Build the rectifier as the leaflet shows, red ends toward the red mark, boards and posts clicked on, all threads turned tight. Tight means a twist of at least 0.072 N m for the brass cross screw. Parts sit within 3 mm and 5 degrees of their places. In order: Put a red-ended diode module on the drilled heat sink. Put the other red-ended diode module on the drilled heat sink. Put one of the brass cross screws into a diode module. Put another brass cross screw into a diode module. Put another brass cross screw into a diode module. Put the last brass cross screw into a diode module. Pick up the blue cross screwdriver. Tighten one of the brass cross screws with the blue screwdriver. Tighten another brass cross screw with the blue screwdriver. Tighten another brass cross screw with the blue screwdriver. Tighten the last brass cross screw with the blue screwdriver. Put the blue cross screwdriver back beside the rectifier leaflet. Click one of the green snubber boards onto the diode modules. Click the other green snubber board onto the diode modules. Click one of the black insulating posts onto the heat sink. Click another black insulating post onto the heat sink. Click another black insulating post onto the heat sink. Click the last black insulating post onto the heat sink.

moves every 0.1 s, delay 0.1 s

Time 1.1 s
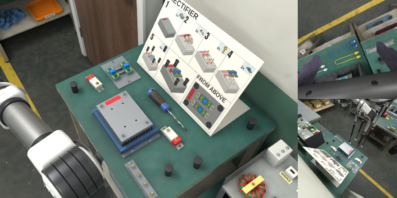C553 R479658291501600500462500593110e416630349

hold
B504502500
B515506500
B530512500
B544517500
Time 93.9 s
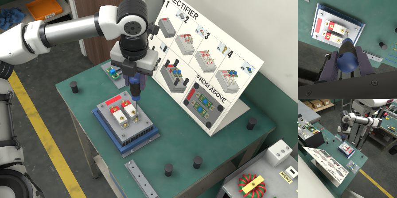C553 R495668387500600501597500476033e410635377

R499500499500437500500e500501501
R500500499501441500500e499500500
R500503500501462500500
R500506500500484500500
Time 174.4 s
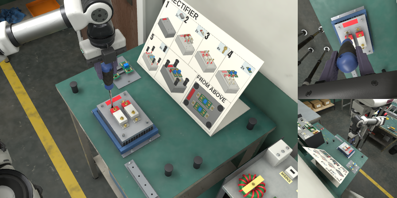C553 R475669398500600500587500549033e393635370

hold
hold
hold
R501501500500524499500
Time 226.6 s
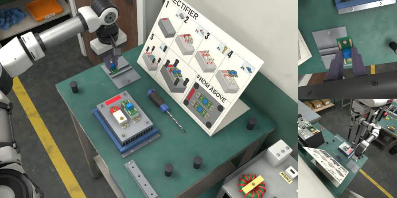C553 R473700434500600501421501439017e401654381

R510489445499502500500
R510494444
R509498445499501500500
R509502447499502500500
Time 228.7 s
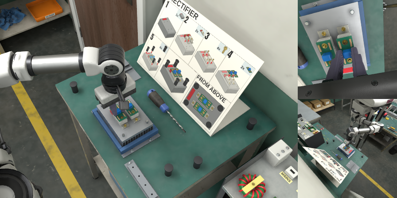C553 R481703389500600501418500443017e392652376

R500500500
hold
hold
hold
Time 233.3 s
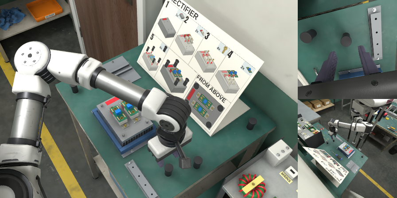C553 R519707348500600500418500443043e435643384

R502513498
R500507500500501500500
hold
hold
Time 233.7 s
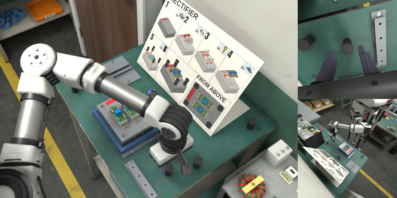C553 R520712348500600500417500444043e438646385

hold
R500504500
R500509499500499500500
R500514499
R501515500
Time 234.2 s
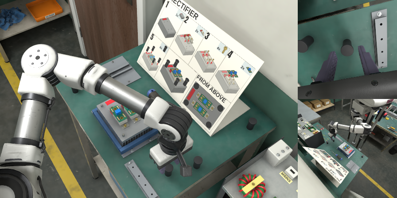C553 R520714347500600500418500443043e438647385

R500513500
R500510500
hold
hold
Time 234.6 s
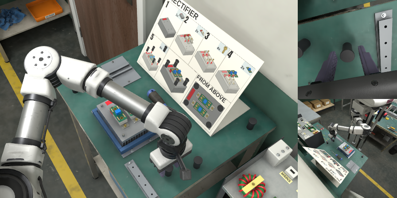C553 R520719347500600500418500443043e439649386

hold
R500500500500500500475
hold
hold
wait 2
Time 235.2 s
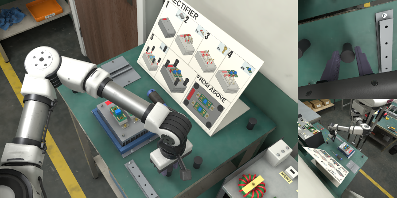C553 R520719347500600500418500443026e439649386

hold
hold
R500500500500500500492
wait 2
R500493500
R499485500
R497474502
R494468504
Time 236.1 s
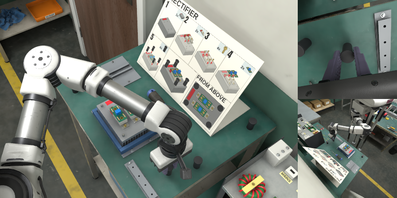C553 R520716347500600500418500443025e439648385

R487464510
R479465516
R469470523
R462478527
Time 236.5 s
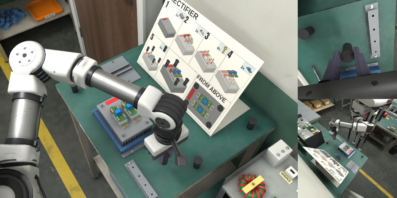C553 R515703351500600500418500443025e431642384

R458486530
R458492530
R460499529
R463504526
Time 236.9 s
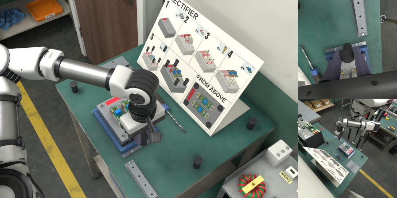C553 R497696364500600500418500443025e406644380

R471508521
R479510516
R489512509
R496512503
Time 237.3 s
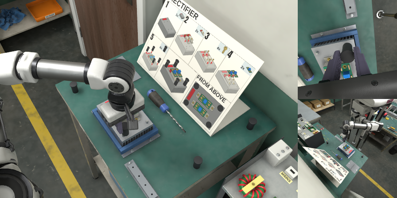C553 R486698371500600500418500443025e397648377

R500508500
R500504499
R500501500
hold
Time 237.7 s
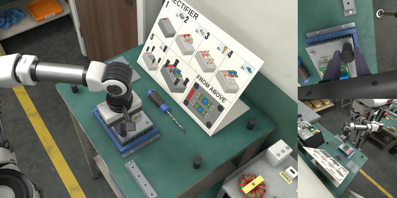C553 R485702372500600501418500443025e396649377

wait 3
R500499500500500499500
hold
R500502500
R500504499
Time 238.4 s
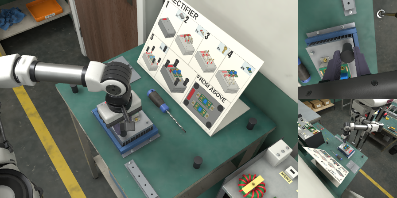C553 R485702372501600501418501443025e395650377

R500506499
R500506500
R500506500
R500505500
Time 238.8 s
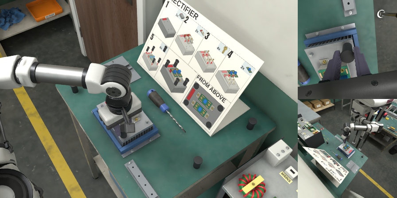C553 R485704372500600501418501443025e395651377

R500500500
hold
hold
hold
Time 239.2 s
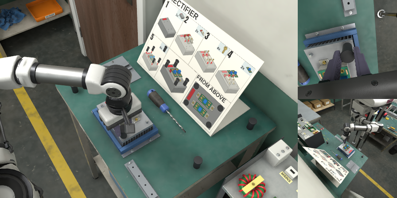C553 R485704372500600501418501443025e395651377

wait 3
R500503500
R500505500
R500507500
R500509500
hold
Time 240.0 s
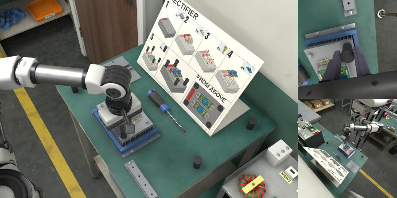C553 R485704372501600501418501443025e395651377

hold
R500505501
R500502501
R500500501
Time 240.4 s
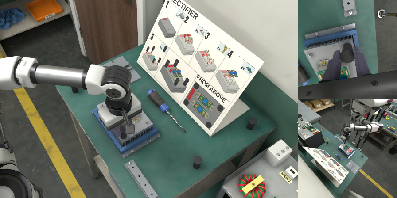C553 R485704372501600501418501443025e395651377

R500498501
hold
hold
R500500500
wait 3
R500500500500500500512
hold
hold
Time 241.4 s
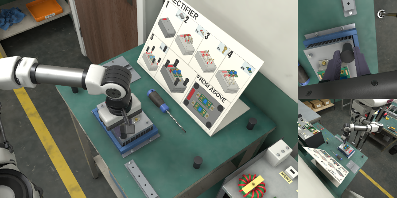C553 R485704372501600501418501443025e395651377

hold
R500499500
R500493500
R500485501
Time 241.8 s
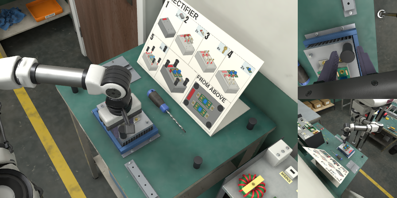C553 R485704372501600501418501443037e395650377

R505482499500501500500
R511483497
R523488493500503501500
R533491490500504501506
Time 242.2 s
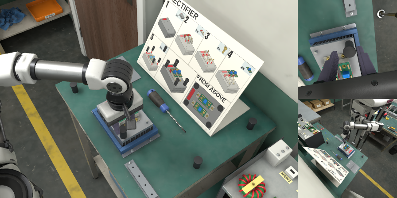C553 R487698371501600501417501444037e397648378

R543495486500506500500
R549497484500507500500
R553500483500507500500
R555502482500507500500
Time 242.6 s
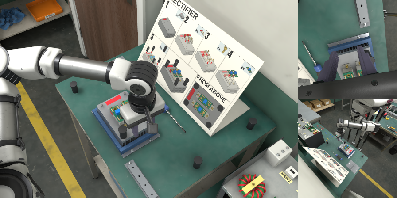C553 R506695365500600501413500451043e421644383

R555505482500507499500
R554509483500507499500
R551514484500507499500
R548519485500507499500
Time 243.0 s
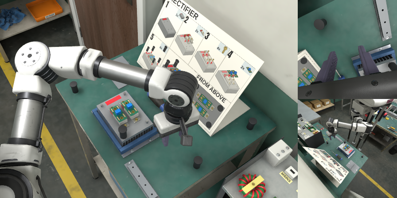C553 R525697359500600500409500459043e439644384

R538524488500505499500
R526528491500503500500
R513525496500502500500
R505519498
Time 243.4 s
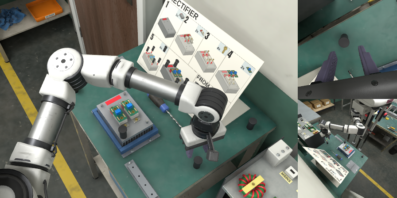C553 R542707354499600500406499466043e457650383

R501511500
R500505500
hold
hold
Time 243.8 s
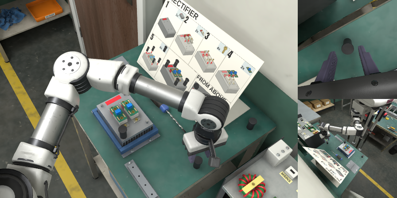C553 R542711354500600500406500466043e457651383

R500505500
R500510500
R500515499
R500516499501500500500
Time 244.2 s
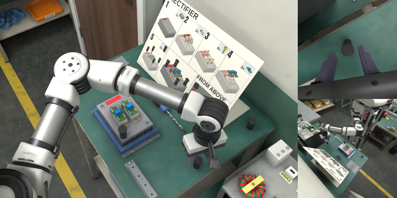C553 R542714354500600500406500466043e457652383

R499515500
R500510500
R500505500
hold
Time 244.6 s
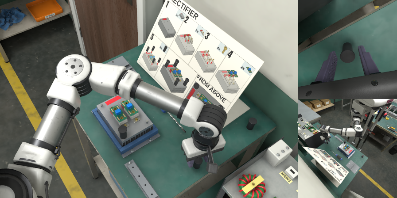C553 R542719354500600501406500466043e458654384

hold
R500500500500500500475
hold
hold
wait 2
